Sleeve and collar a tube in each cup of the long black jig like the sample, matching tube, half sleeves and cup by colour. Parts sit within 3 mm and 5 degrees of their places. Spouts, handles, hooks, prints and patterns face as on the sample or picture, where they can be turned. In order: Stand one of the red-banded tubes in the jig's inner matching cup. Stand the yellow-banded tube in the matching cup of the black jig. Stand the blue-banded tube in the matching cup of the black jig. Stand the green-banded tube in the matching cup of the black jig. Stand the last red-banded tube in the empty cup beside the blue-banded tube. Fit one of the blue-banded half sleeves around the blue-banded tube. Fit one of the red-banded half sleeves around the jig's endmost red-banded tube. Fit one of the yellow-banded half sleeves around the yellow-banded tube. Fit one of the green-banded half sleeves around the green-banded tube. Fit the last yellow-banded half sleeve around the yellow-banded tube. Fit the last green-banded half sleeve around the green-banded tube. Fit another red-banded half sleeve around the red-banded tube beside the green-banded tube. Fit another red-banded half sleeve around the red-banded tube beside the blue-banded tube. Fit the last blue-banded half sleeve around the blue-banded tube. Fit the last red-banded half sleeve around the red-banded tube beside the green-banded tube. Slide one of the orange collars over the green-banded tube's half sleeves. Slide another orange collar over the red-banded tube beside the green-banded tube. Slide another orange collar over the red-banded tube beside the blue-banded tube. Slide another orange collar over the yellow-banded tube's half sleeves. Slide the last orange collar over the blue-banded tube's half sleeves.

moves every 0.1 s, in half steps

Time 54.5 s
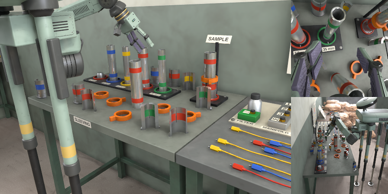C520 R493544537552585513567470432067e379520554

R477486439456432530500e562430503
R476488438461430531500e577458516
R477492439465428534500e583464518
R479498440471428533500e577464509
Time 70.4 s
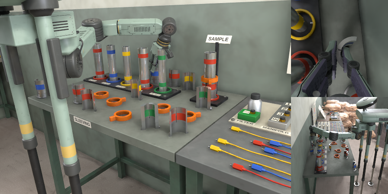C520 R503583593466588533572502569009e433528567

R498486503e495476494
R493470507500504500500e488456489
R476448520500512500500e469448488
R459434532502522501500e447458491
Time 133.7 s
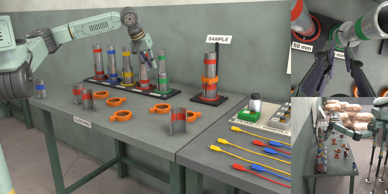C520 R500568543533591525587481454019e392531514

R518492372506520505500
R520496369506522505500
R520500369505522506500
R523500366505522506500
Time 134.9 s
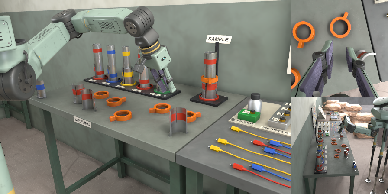C520 R513569461535591524558500419024e425515506

R514520419505514504500
R508520451502510501500
R504514481
hold
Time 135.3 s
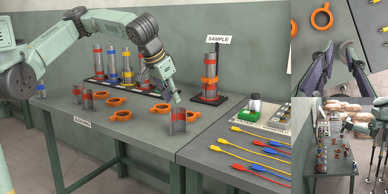C520 R515573449535590524552503415024e435514502

R500500500
hold
R499502502
R499516502
R500532500
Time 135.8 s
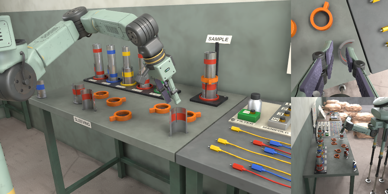C520 R515574449535591524552502415024e434515502

R500540500
R500538500
R500530500
R500520500
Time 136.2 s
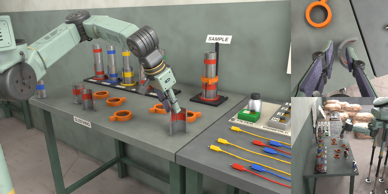C520 R515582449535590524552502415024e436518503

R500510500
hold
hold
R500500500500498500477
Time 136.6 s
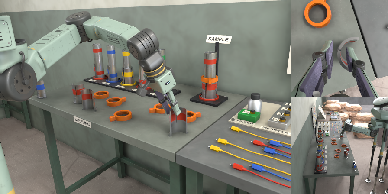C520 R515583449535591524552502415024e436519503

hold
R500500500500500500500
hold
hold
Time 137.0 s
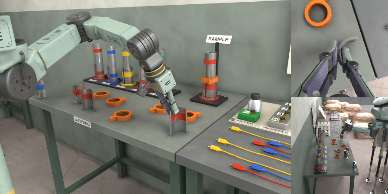C520 R515583449535591524552502415007e436519503

hold
hold
hold
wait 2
R498484503500498500500
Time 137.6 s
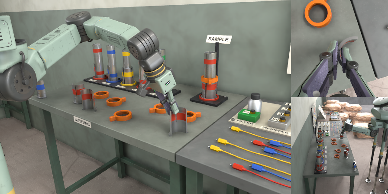C520 R515583449535591524552503415006e436518503

R495470511500496500500
R485458534500488500500
R472456559500480500500
R461460585503470500500e438500524
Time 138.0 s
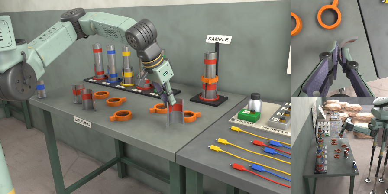C520 R512576455533591527559502419006e430515504

R451468605503462500500e433526531
R447480615503458500500e428524527
R444484622504456501500
R443488619504458501500
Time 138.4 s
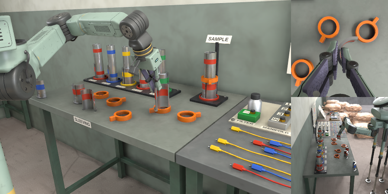C520 R502571479524590536580504439006e414518510

R445490621503458500500
R446492619503458500500
R445492621503458500500
R445494621504458498500e443504501
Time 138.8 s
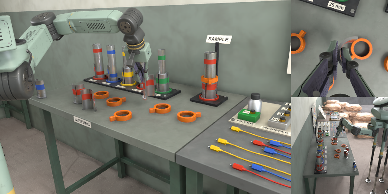C520 R490569504511590543594504466006e399518511

R447496622504460498500e450510501
R448498623503462500500
R449498626501464498500
R452496628502468497500
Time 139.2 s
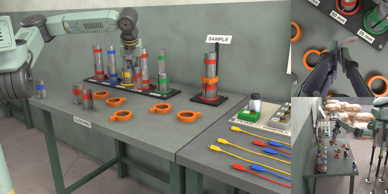C520 R479569531500589546600503494006e389519511

R458498627502472494500
R468502630500478493500
R478504627499488492500
R495506610496508492500
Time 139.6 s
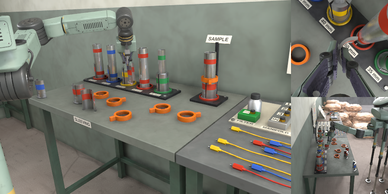C520 R472569558496590544599499511006e386523511

R507506589494528491500
R518508567493542490500
R525510548492548487500
R527512534494550488500
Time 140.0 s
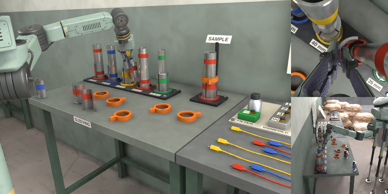C520 R474571573513592537599492486006e385529513

R524514525495544489500
R519514514497532490500
R513516507497522493500
R506510502
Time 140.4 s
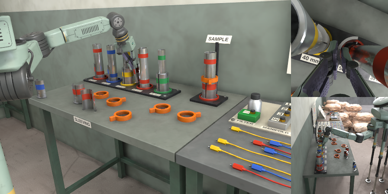C520 R478575577527592529592485463006e385535514

hold
hold
hold
R504500498496504495500
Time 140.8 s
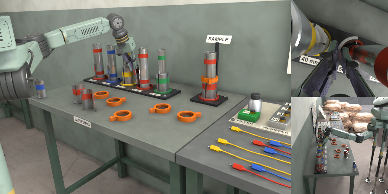C520 R478576577527592529591485461006e385536514

R508500496494506491500
R508502496494504491500
R506504495496502492500
R505506494
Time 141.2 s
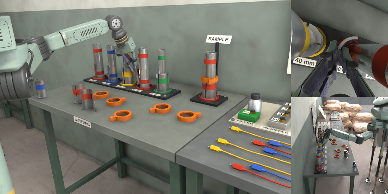C520 R480576576534591524589478460006e384538514

R504506495498500499500
R502510497
R500514500
R499514502
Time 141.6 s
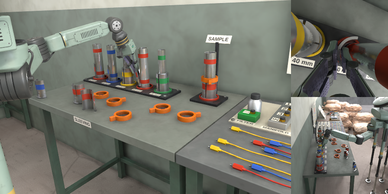C520 R480579576534591524589478460006e384539514

R496512502
hold
hold
R499500502
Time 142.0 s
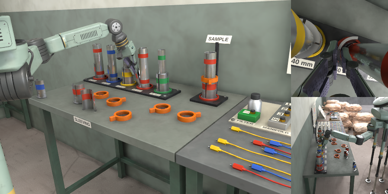C520 R480580576534591524589477460006e383541514

hold
R499500502500500500510
R499502502500500500506
hold
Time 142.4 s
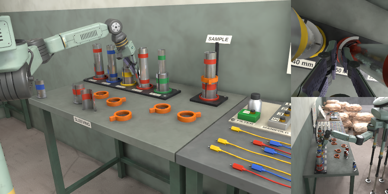C520 R479580576534591523589477460012e383541514

R501500498
hold
R498492496
R496484495
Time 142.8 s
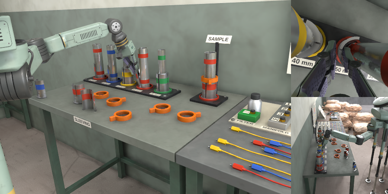C520 R479579576534591524589477460012e383540514

R495480494e496498499
R493480493
R493480493
R490476490500498500500
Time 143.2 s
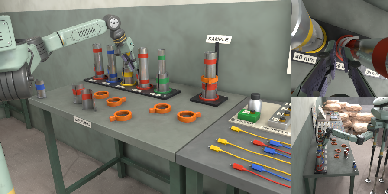C520 R478575574534591524589477460012e382539514

R474472481494490498500
R453470469484480496500
R428472456473468493500
R415480444465458490512
